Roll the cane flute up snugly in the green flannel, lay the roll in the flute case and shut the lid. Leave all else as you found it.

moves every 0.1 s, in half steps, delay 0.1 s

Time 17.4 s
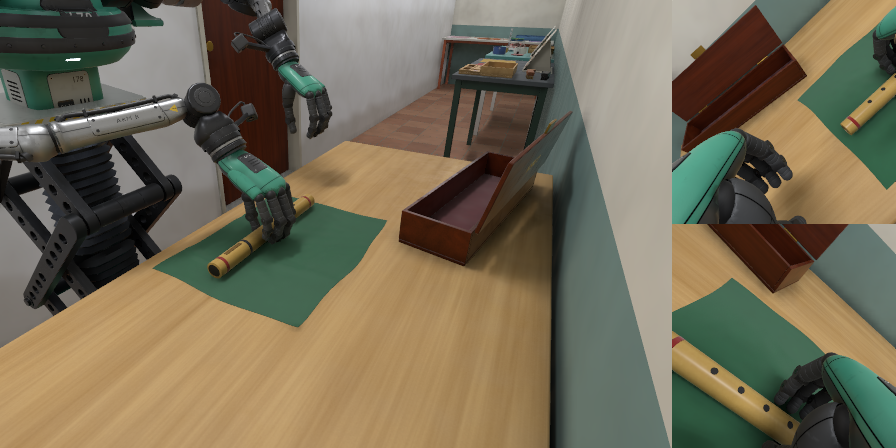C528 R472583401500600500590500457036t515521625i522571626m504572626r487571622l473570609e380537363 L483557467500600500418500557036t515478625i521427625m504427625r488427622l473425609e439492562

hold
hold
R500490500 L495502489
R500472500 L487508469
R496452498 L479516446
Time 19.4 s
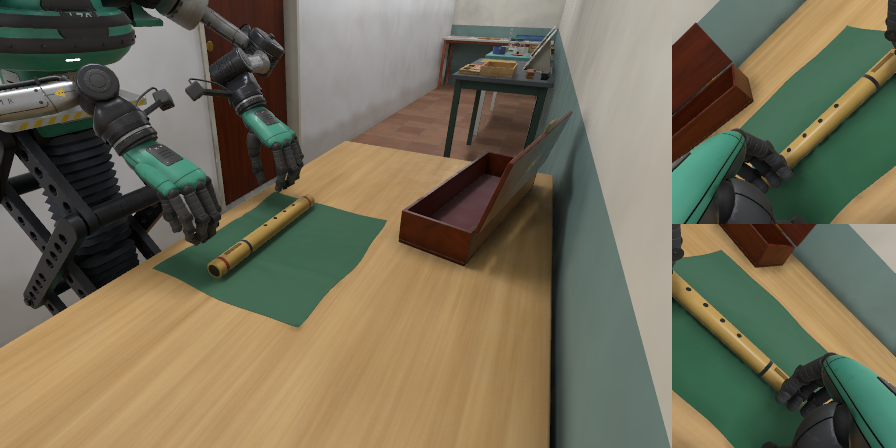C528 R445576385500600500594500467038t515520625i521573626m504573626r487574621l473576609e352528344 L470575434500600500418500557036t515478625i521427625m504427625r488427622l473425609e450527534

R501540504 L504540502
R500532500 L499532501
R499522499 L500520500
R499512499 L500512500
R499506501m499501500
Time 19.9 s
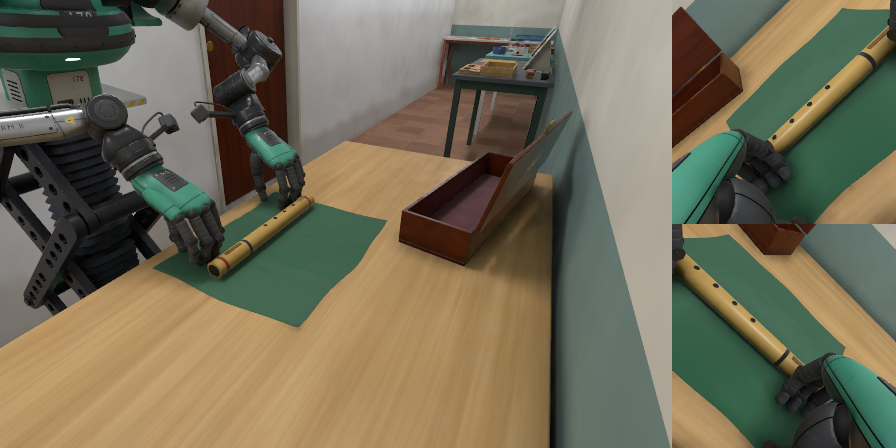C528 R446584385500600499594500467036t515521625i521572626m504572626r487573621l473575609e351531346 L471584434500600500418500557036t515478625i521427625m504427625r488427622l473425609e449528534

L499502501
Ri500500499m499501499
L500502500m500501500
Rt501500500 Lt500501500
Rm501500500 L500506500m500501501
Rt501499500 L500510500t500502500
R500506500
Lt501501500
hold
